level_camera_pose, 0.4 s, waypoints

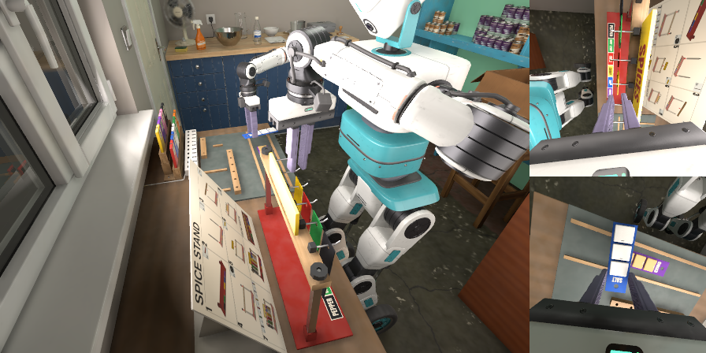R -72 581 1099, 4 100 -9, 38 -9 -92, 49. L 63 373 541, -3 100 6, -92 -1 -40, 17. Base. Camera 664, -2 60 80, 100 3 0
R482645525504600491538491408049 L516593385497600506408499460017 B500500500

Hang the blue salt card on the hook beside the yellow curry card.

R487630499515594470573469439047 L515587392489597521439510421017
